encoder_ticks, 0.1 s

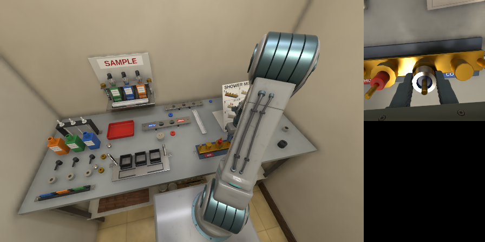R joints 32 25 -5 128 5 28 -41, 373 -231 90, 0 0 -100, 0 -100 0, 34. Torso joints 547. Base. Head -12 49. Camera 0 134 736, 65 -13 -75, -20 -98 0
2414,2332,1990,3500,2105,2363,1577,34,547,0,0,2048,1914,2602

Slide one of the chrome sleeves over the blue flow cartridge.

2416,2341,1992,3501,2107,2351,1575,24,547,0,0,2048,1914,2602
